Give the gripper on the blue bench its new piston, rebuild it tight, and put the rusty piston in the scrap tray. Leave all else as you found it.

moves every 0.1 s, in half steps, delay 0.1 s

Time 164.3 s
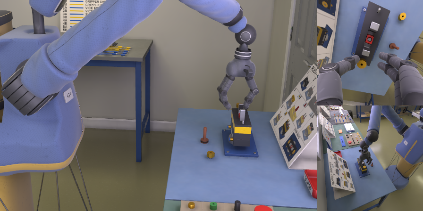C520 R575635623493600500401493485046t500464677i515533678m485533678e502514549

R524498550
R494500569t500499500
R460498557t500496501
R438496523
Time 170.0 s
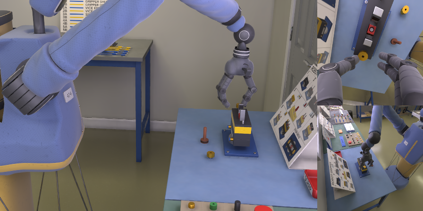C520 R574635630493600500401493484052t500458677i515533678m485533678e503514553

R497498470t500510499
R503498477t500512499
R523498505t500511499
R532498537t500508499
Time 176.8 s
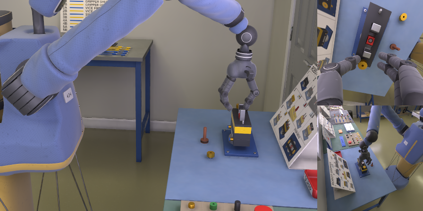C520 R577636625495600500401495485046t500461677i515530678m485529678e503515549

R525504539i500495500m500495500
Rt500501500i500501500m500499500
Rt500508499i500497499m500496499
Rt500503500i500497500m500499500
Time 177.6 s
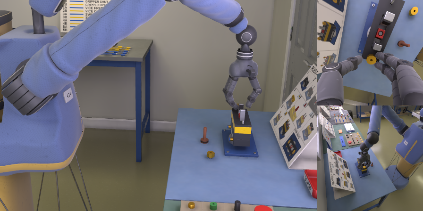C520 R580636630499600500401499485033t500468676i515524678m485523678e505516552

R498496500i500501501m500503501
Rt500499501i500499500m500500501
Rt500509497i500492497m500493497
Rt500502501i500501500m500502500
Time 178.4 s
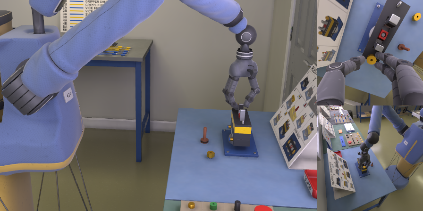C520 R580636630500600500404500471026t500475676i515524678m485524678e503515553

Ri500499500m500499500
hold
Rt500503499i500498499m500498499
Rt500514495i500490497m500490497
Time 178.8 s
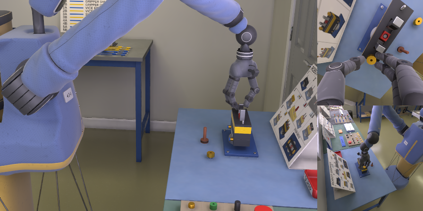C520 R580636630500600500406500467026t500475676i515523678m485523678e503514553

Rt500505499i500496499m500496499
Rt500513495i500488496m500490497
R498498502500522500500t500525488i500478492m500481493e515522488
R498498500500564500500t500531483i500473488m500476489
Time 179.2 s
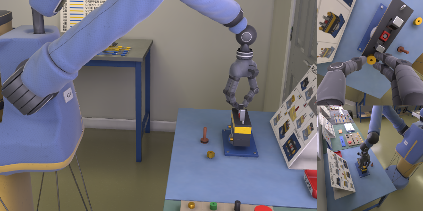C520 R580636630500600500405500468016t500481675i515520677m485518676e503514553

R498498500500594500500m500478490
R498498500500604500500t500531483i500473488m500477490
R496496500500604500500e522536481
R496496500500602500500
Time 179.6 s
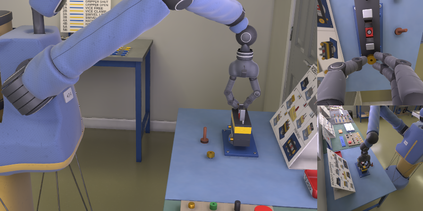C520 R580636629500600501406500535014t500482674i515519677m485517676e508522548

R496496502500596500500t500524489i500479492m500482493
R496498502500572500500t500509497i500493498m500494498
R496496504500536500500t500499500i500501500m500501500e504506504
R498498504500478500500t500498500i500502500m500502500e490478519
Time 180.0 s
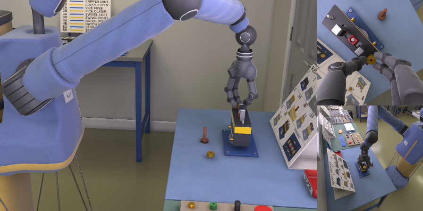C520 R580636629500600501442500582015t500480675i515519677m485517676e511528544

R498498504500426500500m500502500
R498496504500402500500i500501500
R498498504500396500500t500501499e485472526
R498498504500396498500
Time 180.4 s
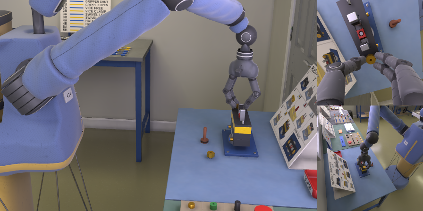C520 R580636629499600500406499533020t500478675i515522677m485520677e507520549

R498496504500394498500t500501499
R498496502500412498500t500502500i500497499m500499500e483474524
R498498502500442500500t500515495i500486496m500489497
R498498502500494500500t500527488i500477491m500479492e509512493
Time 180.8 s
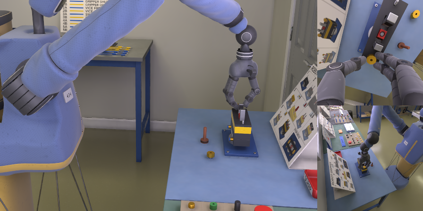C520 R580636630500600500403500475019t500479674i515521677m485519677e504515553

R498498500500554500500t500530484i500474489m500475489
R498498498500594500500t500531484i500474489m500475489
R498498498500604500500i500474489
R496496500500606500500e524538479
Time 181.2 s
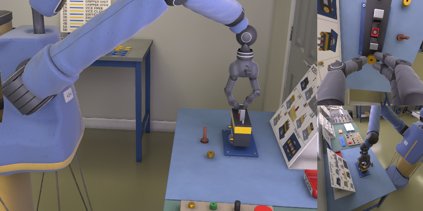C520 R580636629500600500401500515013t500482674i515519677m485517676e506519550

R496498500500604500500
R496498500500596500500t500524489i500480493m500482493
R496498502500572500500t500508497i500493498m500494498
R496498502500536500500t500499500i500501500m500501500e504506504
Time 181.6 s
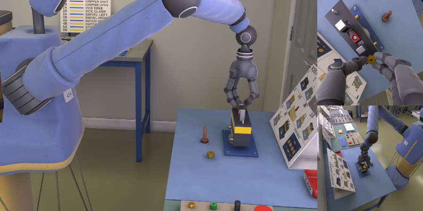C520 R580636629500600501436499577014t500481674i515519677m485517676e511526544

R496498504498478500500t500498500i500502500m500502500e490480519
R496498504498426500500e483470526
R498498504500402500500
R500498504500398500500e482472522
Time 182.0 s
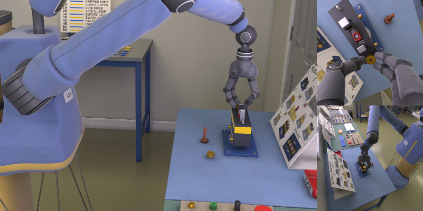C520 R580637629500600500419500558020t500478675i515521677m485519677e509523547

R500496504500398498500t500502499
R498496504500394498500
R496496504500412498500t500501500i500498499e484474522
R498498502500442500500t500511496i500488496m500491497
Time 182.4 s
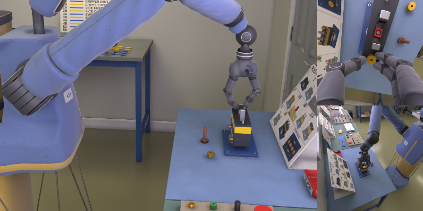C520 R580636630500600500401500486020t500479674i515523678m485519677e504516552

R498498500500492500500t500523490i500478492m500481493e507510495
R498498500500554500500t500530484i500474489m500475489
R500498498502592500500
R498498498500604500500t500531484i500475489m500476489
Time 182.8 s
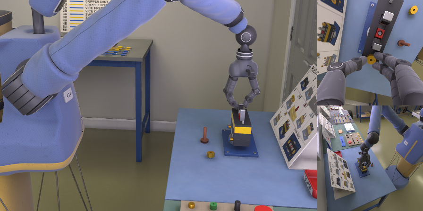C520 R580636630500600500400500496014t500481674i515519676m485516676e505517552

R498496498500606500500i500474489e524538481
R496498500500604500500
R496496500500596500500t500523490i500480493m500482493
R496498500500572500500t500508497i500493498m500494498
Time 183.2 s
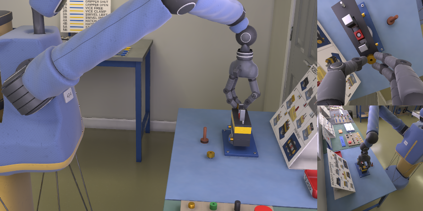C520 R580636629500600501425500566013t500481674i515519676m485516676e509524546

R496498502500536500500t500499500i500501500m500501500
R496498504498478500500t500498500i500502500m500502500e497492512
R498498504498426500500
R498498504500402500500e484472522
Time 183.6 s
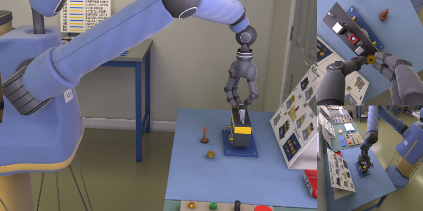C520 R580636629500600500424500566019t500478675i515521677m485518677e510525546

R498498504500398500500t500501499
R498496504500398498500t500502499i500499499
R498496504500394498500e483470524
R496498502500412500500t500501501i500497500m500498500
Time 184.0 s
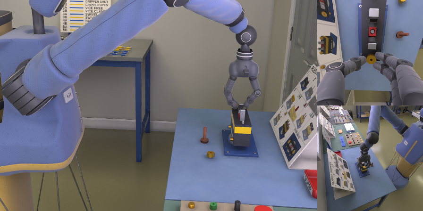C520 R580637630500600500400500504019t500479674i515522677m485519677e507520549

R498498502500442500500t500514495i500486496m500488496
R498498500500494500500t500527488i500476491m500478491e513518488
R500496500500554498500t500528486i500476490m500478490e529544471
R500498498500592500500t500529485i500475489m500478490
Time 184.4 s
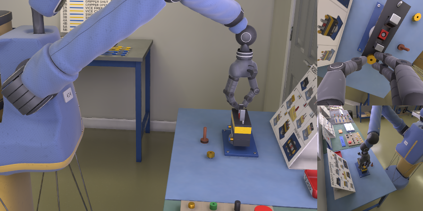C520 R580637630500600500401500487014t500481674i515520677m485515676e507520549

R498496498500604500500
R496496498500604500500e522536481
R496496500500606500500
R496496500500600500500e517532488
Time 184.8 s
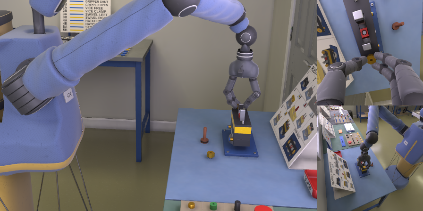C520 R580637629500600500414500551013t500481674i515519677m485515676e510526545

R494496501500574500500e506512499
R494496503500546500500t500522489i500481492m500484493e497492508
R496498504500524500500t500508497i500494498m500493498
Rt500499500i500502500m500499499
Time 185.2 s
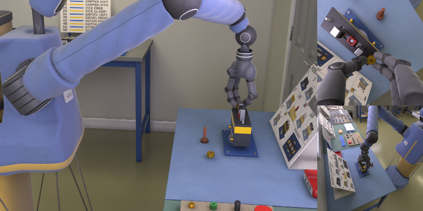C520 R580636629500600500445500584014t500481674i515518676m485517676e511528544

Rt500499500i500504501m500500499
Rt500499499i500504500m500501499
Ri500502500
hold
Rt500501500
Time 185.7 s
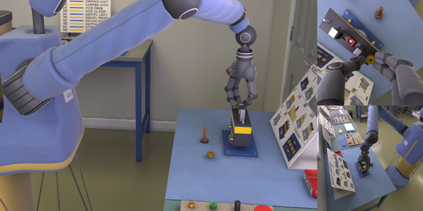C520 R580637629500600501447500585020t500477674i515522677m485518676e511527544

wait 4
R496498500t500502500
hold
hold
Rm500499500
hold
R498498500500492500500t500497501i500502501m500504502
R498498502500458500500t500497502i500501501m500506503e495488513
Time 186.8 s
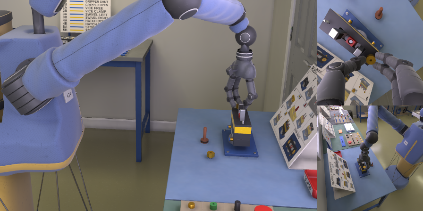C520 R580637629500600501447500585020t500478675i515522677m485518676e511527544

R498498502500424500500t500496502i500500501
R498496504500432498500i500496501m500502501
R498496502500464498500
R498496502500488500500i500495500
